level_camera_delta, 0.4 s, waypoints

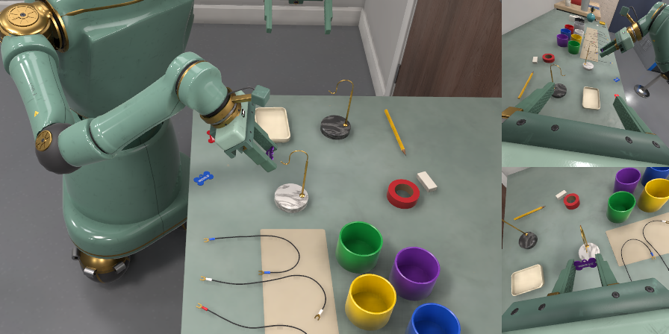R 62 806 786, 64 77 -4, -5 -1 -100, 37. L 125 738 1094, 1 46 -89, -100 0 -1, 110. Camera 919, 3 73 68, 100 -4 0

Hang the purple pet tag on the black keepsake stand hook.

R504482554500500499497 L500500500500500500500
